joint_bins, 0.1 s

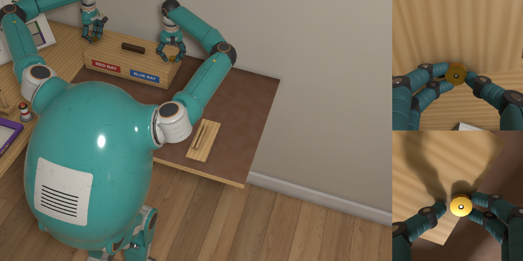R joints 119 42 -73 79 95 -94 123, 568 -43 102, 0 -1 -100, 50 -86 0, 29, tips 0 -23 145, 12 26 146, -12 20 145. L joints 111 77 -74 89 -82 91 -152, 566 309 101, 0 1 -100, -99 17 0, 14, tips 0 16 144, 12 -18 145, -12 -11 145. Torso joints 359. Base. Camera -805 -577 1349, 63 19 -75, 33 -94 4

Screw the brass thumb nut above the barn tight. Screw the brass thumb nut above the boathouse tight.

128 128 128 128 128 128 128 75 128 128 128 128 127 128 128 128 128 128 128 128 128 128 128 128 0 128 129 129 128 128 128 128 128 128 128 128 128 128
